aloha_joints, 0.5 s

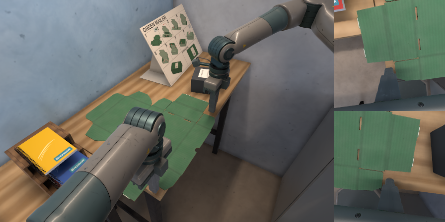R joints 113 50 -119 114 -81 74 -121, 552 -289 25, 0 0 -100, 0 -100 0, 0. L joints 100 31 -100 111 -84 82 -101, 552 113 25, 0 0 -100, 0 -100 0, 0. Torso joints 614. Base. Camera 353 309 574, 43 -60 -67, -83 -56 -3
[1.740, 0.546, -1.751, 1.935, -1.474, 1.432, -1.771, 0.00, 1.972, 0.874, -2.073, 1.981, -1.411, 1.298, -2.118, 0.00, 0.614, 0.000, 0.000, 0.000]

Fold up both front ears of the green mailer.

[1.721, 0.525, -1.756, 1.933, -1.492, 1.422, -1.742, 0.00, 1.941, 0.850, -2.071, 1.980, -1.430, 1.277, -2.099, 0.00, 0.614, 0.000, 0.000, 0.000]
